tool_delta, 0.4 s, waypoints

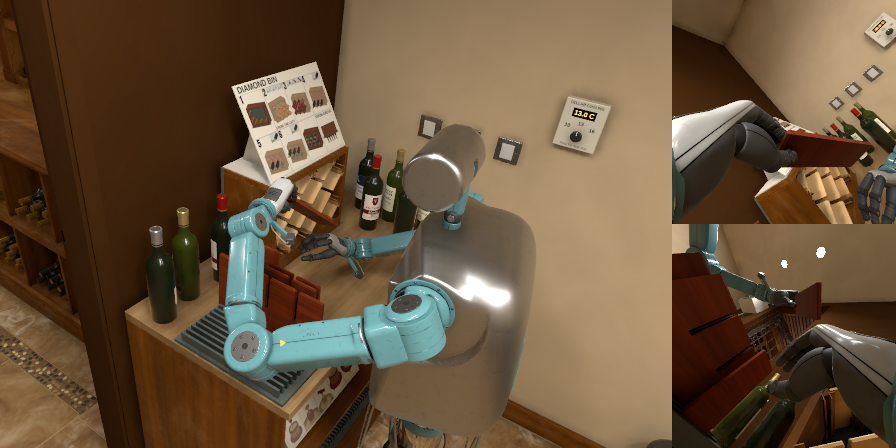R -7 893 1271, -91 24 -34, -14 -94 -30, 27, tips 15 26 125, 21 67 126, 4 68 126. L -53 649 1152, 23 63 74, -19 77 -61, 3, tips 15 -37 124, 21 -55 125, 5 -55 126. Base. Camera 1053, 5 52 85, 100 -10 0

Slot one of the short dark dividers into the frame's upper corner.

R501526445462509535499t500500500i500500500m500500500 L500500500500500500497t502480492i499512495m500509496 B500500500
